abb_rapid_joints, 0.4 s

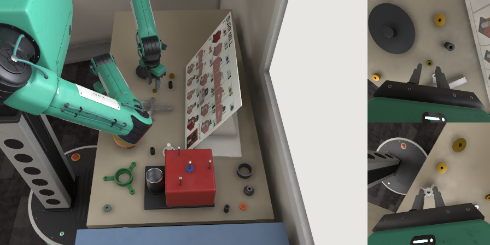R joints 41 -10 -113 89 -139 82 -19, 191 179 769, 0 0 -100, 74 67 0, 24. L joints 53 52 -106 113 -133 61 -56, 365 251 785, -1 0 -100, 75 -66 0, 36. Torso joints 782. Base. Camera 457 -802 1887, 2 61 -79, 100 -3 0
T_ROB_R: MoveAbsJ [41.1,-10.1,-113.1,89.4,-138.8,82.0,-18.8], vmax, fine, tool0;
T_ROB_R: g_MoveTo 23.9;
T_ROB_L: MoveAbsJ [53.1,52.3,-106.4,113.1,-133.3,61.1,-55.7], vmax, fine, tool0;
T_ROB_L: g_MoveTo 35.8;
Set_torso [781.8];
Set_base [0.0,0.0,0.0];

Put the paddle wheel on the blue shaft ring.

T_ROB_R: MoveAbsJ [47.5,-5.0,-108.8,102.0,-134.4,88.0,-17.1], vmax, fine, tool0;
T_ROB_R: g_MoveTo 13.3;
